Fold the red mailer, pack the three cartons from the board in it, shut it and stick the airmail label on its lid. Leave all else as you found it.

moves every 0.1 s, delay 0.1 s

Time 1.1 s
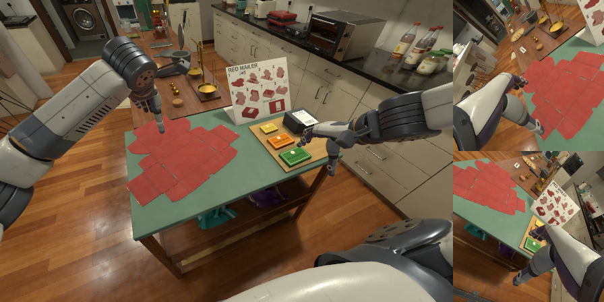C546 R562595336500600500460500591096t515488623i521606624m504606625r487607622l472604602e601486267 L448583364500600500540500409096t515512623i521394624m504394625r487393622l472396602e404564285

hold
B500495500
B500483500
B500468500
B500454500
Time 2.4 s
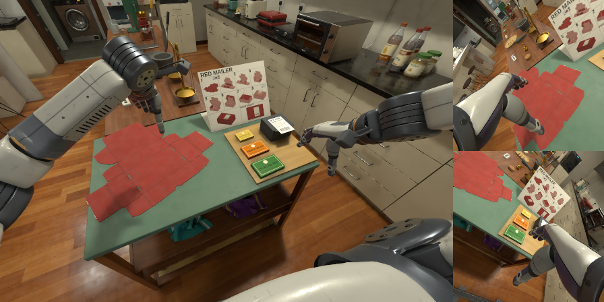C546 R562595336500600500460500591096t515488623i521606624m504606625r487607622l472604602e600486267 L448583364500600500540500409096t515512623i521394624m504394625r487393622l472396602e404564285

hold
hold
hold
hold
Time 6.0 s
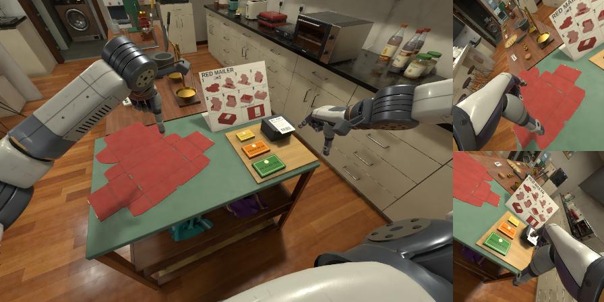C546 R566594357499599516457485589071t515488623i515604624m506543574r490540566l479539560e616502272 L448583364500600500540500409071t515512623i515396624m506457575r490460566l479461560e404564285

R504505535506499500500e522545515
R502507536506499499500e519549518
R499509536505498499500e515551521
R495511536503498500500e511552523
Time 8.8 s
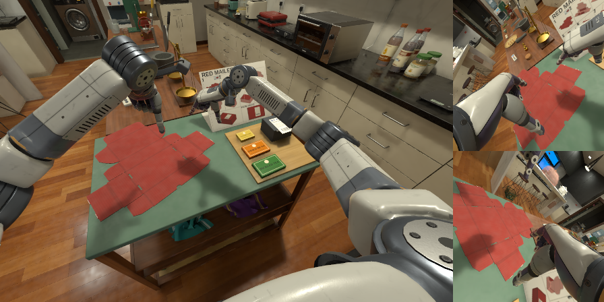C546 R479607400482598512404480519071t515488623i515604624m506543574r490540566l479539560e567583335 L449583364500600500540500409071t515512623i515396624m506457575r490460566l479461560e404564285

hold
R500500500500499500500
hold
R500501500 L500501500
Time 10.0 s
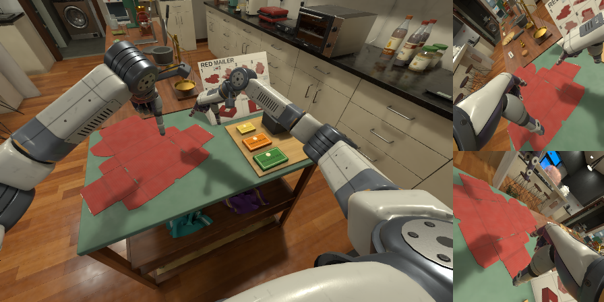C546 R479609399481598512404479519071t515488623i515604624m506543574r490540566l479539560e566583335 L449585364500600500540500408071t515512623i515396624m506457575r490460566l479461560e404564285

R500521500e501521500 L500521500e500522500
R500523500e500522500 L500523500e500522500
R500521501e500521500 L500521500e500521500
R500520500e500522500 L500520500e500521500
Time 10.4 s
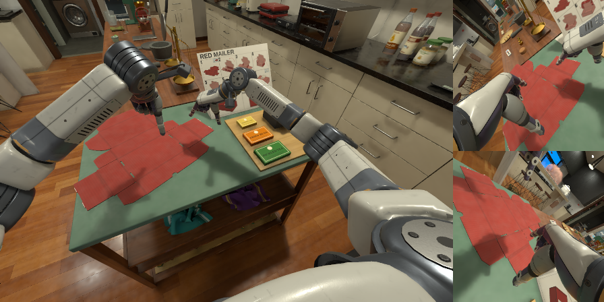C546 R479609399481598512404479519071t515488623i515604624m506543574r490540566l479539560e567583335 L449585364500600500540500408071t515512623i515396624m506457575r490460566l479461560e404564285

R500521500e500522500 L500521500e500522500
R500520500e500522500 L500520500e500521500
R500515500e500518501 L500514500e501517501
R500507500 L500507500
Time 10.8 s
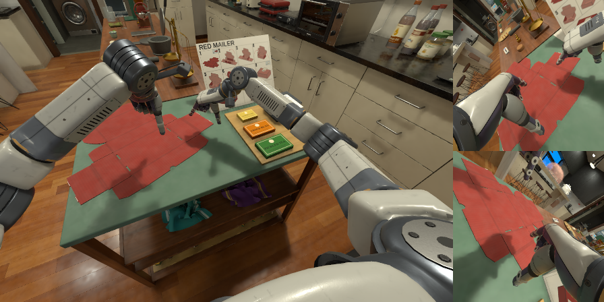C546 R479607400481597512404479519071t515488623i515604624m506543574r490540566l479539560e566583335 L448584364500600500540500409071t515512623i515396624m506457575r490460566l479461560e404564285

hold
hold
hold
hold
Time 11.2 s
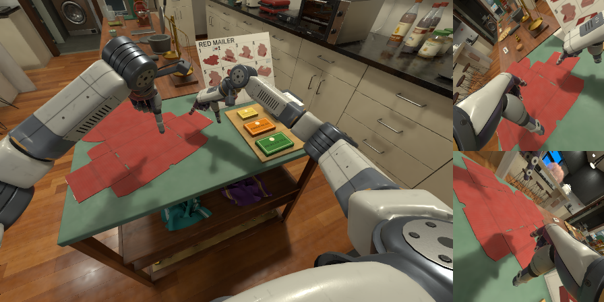C546 R479607400481597512404479519071t515488623i515604624m506543574r490540566l479539560e566584336 L448583364500600500540500409071t515512623i515396624m506457575r490460566l479461560e404564285

R497504500t500502501i500498501 L486508501501505500500t500498501i500502501
R495507500t500512501i500488501 L471515500503511501500t500488501i500512501
R493509501t500512501 L458521500504515501500
R493509501t500512500i500488495 L454524501504518501500t500488501i500511496
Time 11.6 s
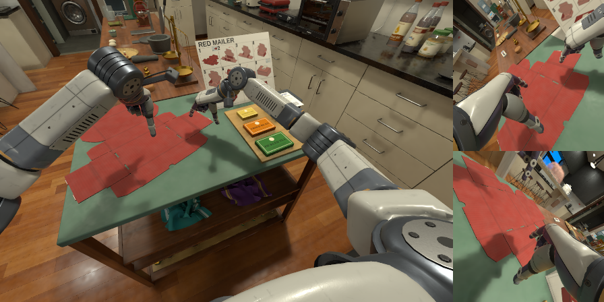C546 R477609400481598512404479519060t515494624i515595626m506543574r490540566l479539560e565584335 L441587365499600503530503405060t515506624i515405626m506457575r490460566l479461560e399567281

R494510501t500506499i500489487 L451526501504519501500i500511487
R494510501t500503497i501489483 L452526500505519501500t500496497i501511483
R493509501t501507493i500497493 L451526500505519501500t500493492i500503492e474512467
R493509501t501512484i500498495 L451526501505519502500t500489484i500502494e478507470
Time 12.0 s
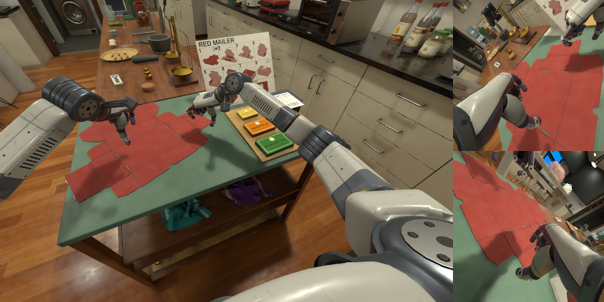C546 R475613400481598512404479519042t515505623i516579610m506543574r490540566l479539560e563586335 L420598365499600509503509400041t515495624i516421611m506457575r490460566l479461560e386575268

R494508502t501512492i500497499 L450525501505519502500t501489491i500503499m500500499e484508475
R495508501t500511502i502488494m500500497r500500498l500500498 L451525501505519501500t500489502i502512494m500500497r500500497l500500498
R495507501t499497501i500500498m501500500r499500500l500499500 L452525501505518501500t500502501i500500499m501500500r500500499l500501500
R496507501t499498494i500502499m500500501r500500501l500500501 L454524501504517502500t500501495i500498500m500500501l500500501
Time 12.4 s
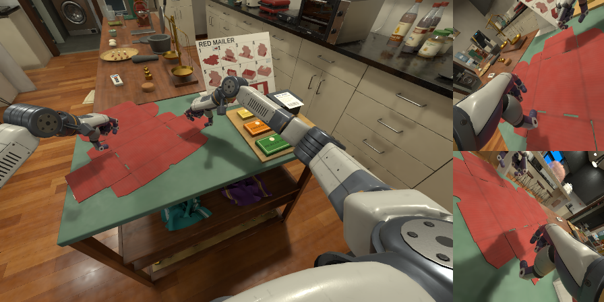C546 R472616401481598512404479519024t517519616i517572606m506543573r490540565l479539559e560587335 L399608366500599516475516404024t516481616i517428606m506457573r490460565l479461559e379578257

R496506501t499497491i499506502r500500501l500500501 L459522501504516502500t500503491i499494501r500500501l500500501
R496506501 L466518501504514501500r500500501
R497505500 L473514500503511501500
R498504500 L479511500502508501500
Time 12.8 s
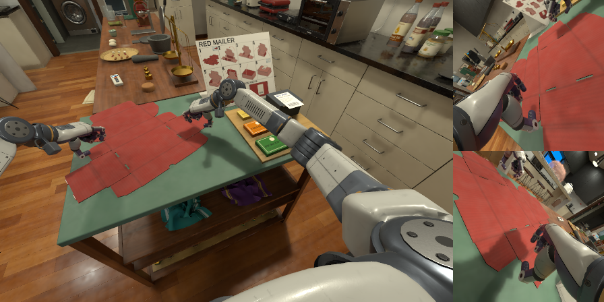C546 R470619401481598512404479519030t516516608i516578608m506543574r490540566l479539560e559588335 L383617367503598521455520413030t516485607i516422607m506457574r490460566l479461560e380581256

Ri500500499 L489506501501505501500
hold
R500500500
hold
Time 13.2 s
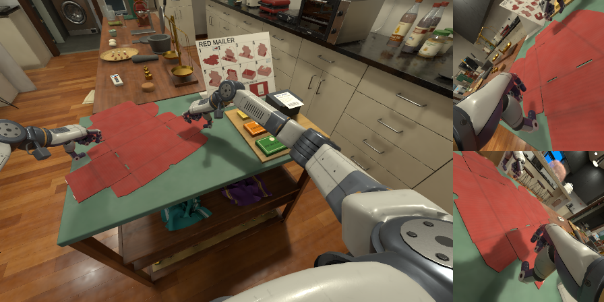C546 R470619401481597512404479519030t516516607i516578607m506543574r490540566l479539560e558588335 L379619367504597522449521417030t516485607i516422607m506457574r490460566l479461560e381582259

R499501500 L499501500
R497508502 L497508500
R494515503 L495516501
R495519502 L497520501
R497519501 L500518501
